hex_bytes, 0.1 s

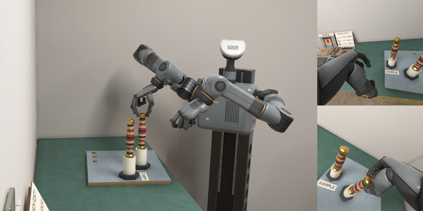R -56 381 1839, 0 100 0, -100 0 -1, 24, tips 16 25 123, 25 66 124, 6 66 125, -14 42 57. L 111 390 1640, -18 90 39, 77 -11 63, 25, tips 18 -18 108, 26 -74 109, 6 -44 75, -13 -40 66. Camera 648, 1 18 98, 100 -4 0

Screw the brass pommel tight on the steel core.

8008008007F58008F2E67800800800800800800800800800800800800800800800800800800BE3800800800800800800800800800800800800
